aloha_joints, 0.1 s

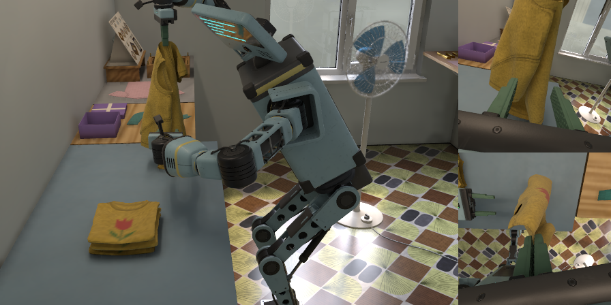R joints 171 7 -104 57 136 -112 36, 477 -61 488, 0 -1 -100, 28 -96 0, 3. L joints 108 60 -90 111 -9 39 -96, 472 101 206, -1 -100 -9, -100 1 -1, 51. Torso joints 359. Base. Camera 349 1770 853, -5 -92 -40, -100 5 0
[1.888, 1.051, -1.562, 1.930, -0.154, 0.686, -1.672, 0.46, 2.980, 0.130, -1.813, 0.993, 2.372, -1.954, 0.632, 0.02, 0.359, 0.000, 0.000, 0.000]

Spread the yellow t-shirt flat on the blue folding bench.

[1.888, 1.051, -1.562, 1.931, -0.155, 0.685, -1.672, 0.46, 2.981, 0.136, -1.812, 0.998, 2.376, -1.947, 0.760, 0.03, 0.359, 0.000, 0.000, 0.000]
